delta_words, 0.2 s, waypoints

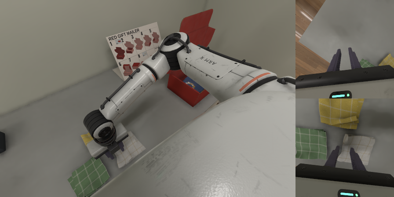R -137 552 154, -1 100 -1, 77 1 64, 40. L -439 436 -53, -6 100 7, 2 -7 100, 28. Base. Head -36 50. Camera 579, 0 77 64, 100 0 0

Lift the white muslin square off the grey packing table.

R right 1 down 2 away 1 tipaway 0 L right 0 B500500500
